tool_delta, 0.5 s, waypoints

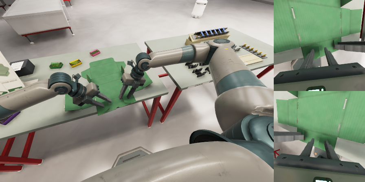R -77 519 356, -42 89 -18, 81 46 35, 47. L -188 519 311, 43 88 19, 81 -47 35, 45. Base. Camera 553, 0 79 61, 100 0 0

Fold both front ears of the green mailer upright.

R500494424483498494498 L508513429517499506504 B500500500
